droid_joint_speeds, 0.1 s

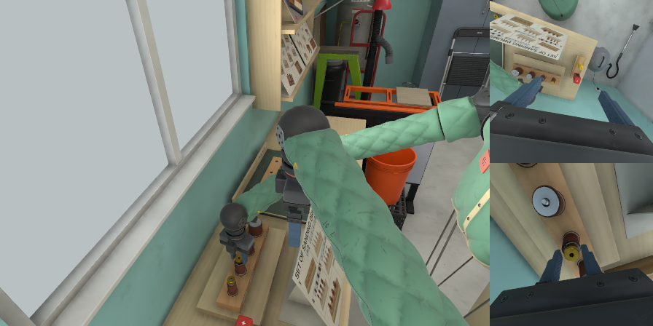R joints 62 9 -72 75 -120 94 166, 834 133 147, -1 0 -100, -97 26 1, 37. L joints 105 64 -83 121 106 -104 60, 619 318 583, 0 0 -100, 0 100 0, 110. Torso joints 863. Base. Camera 581 770 1058, 25 -77 -59, -96 -26 -6

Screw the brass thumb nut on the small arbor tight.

[0.02, 0.00, -0.01, -0.01, 0.02, 0.01, -0.07, 0.62, 0.00, 0.01, 0.00, 0.01, 0.00, 0.00, 0.00, 0.00, 0.000, 0.000, 0.000, 0.00]
